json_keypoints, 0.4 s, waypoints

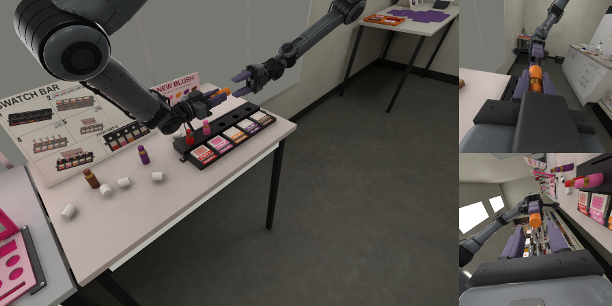R 220 73 205, 0 100 0, 0 0 -100, 46. L 221 152 206, 0 -100 0, -100 0 0, 26. Base. Camera -346 612 598, 56 -49 -67, -68 -73 -4
{"right": {"points": [220.3, -47.0, 205.5, 219.7, 73.0, 238.6, 219.9, 73.0, 172.3]}, "left": {"points": [220.7, 272.4, 206.2, 197.3, 152.4, 205.7, 243.7, 152.3, 205.6]}, "base": [0.0, 0.0, 0.000]}

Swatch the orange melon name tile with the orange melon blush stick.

{"right": {"points": [220.3, -47.3, 204.8, 219.7, 72.7, 238.0, 219.9, 72.7, 171.7]}, "left": {"points": [220.0, 263.9, 207.0, 209.7, 143.9, 206.3, 229.7, 143.9, 206.2]}, "base": [-0.1, 0.0, 0.000]}
